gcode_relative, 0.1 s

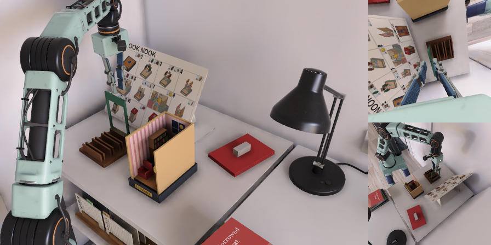R 437 393 237, 1 1 -100, -98 -20 -1, 22. Base. Camera -19 -599 817, 48 67 -57, 80 -60 -3

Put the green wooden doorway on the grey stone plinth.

G91 G1 X-2.0 Y4.3 Z-4.2
